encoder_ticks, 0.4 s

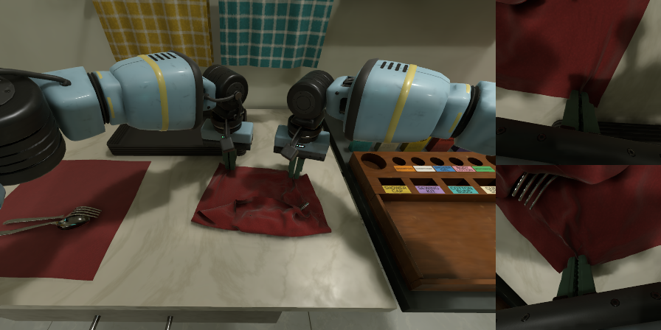R joints 130 22 -103 80 98 -81 72, 592 -116 814, 0 0 -100, 27 96 0, 3. L joints 132 7 -109 61 -74 79 -137, 623 46 813, 0 0 -100, 15 99 0, 3. Torso joints 301. Base. Head 0 45. Camera 227 0 1204, 71 0 -71, 0 -100 0
3530,2302,880,2956,3160,1122,2864,3,3552,2128,806,2747,1211,2943,484,3,301,0,0,2048,2049,2559

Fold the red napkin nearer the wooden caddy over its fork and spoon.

3526,2295,880,2946,3160,1123,2862,0,3548,2122,805,2744,1210,2940,486,0,301,0,0,2048,2049,2559
